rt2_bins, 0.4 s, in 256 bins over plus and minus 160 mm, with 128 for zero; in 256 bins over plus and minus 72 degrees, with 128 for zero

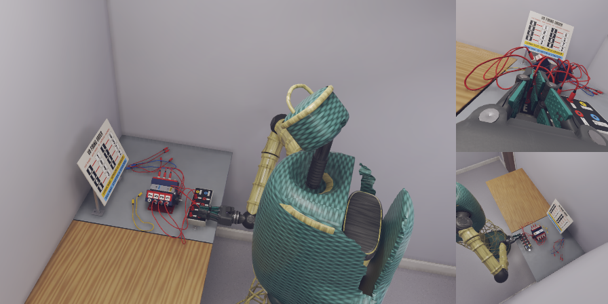R 497 -256 82, 98 20 1, 20 -98 0, 9. Base. Camera 56 934 1534, 21 -73 -65, -94 -34 8

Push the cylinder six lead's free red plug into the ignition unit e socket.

0 128 128 120 128 129 128 254 128 128 128
